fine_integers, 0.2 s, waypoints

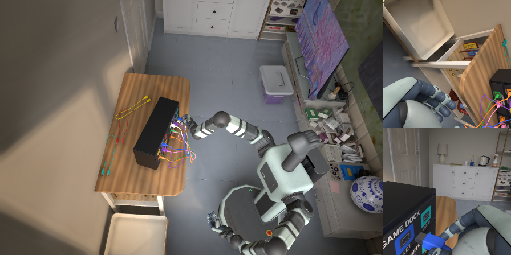R 447 -613 189, 53 -51 -67, -62 -78 10, 5, tips 14 27 104, 13 52 105, 6 37 53, -8 36 48. L 467 61 188, 3 -100 8, -50 5 87, 24, tips 12 -21 104, 18 -58 106, 3 -57 105, -10 -58 102. Base. Camera 766 369 1658, -21 -51 -83, -95 30 5
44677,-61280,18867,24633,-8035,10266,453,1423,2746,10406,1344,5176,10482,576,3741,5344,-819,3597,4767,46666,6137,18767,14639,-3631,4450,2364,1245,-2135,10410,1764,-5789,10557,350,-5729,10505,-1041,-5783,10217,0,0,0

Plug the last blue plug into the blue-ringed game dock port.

44836,-61482,18738,24797,-7891,10306,0,1445,3340,10276,1348,4681,10392,566,3754,5333,-817,3595,4775,46693,6144,18738,14622,-3623,4448,2355,1256,-2110,10413,1760,-5784,10559,352,-5746,10511,-1043,-5778,10220,4,-14,4
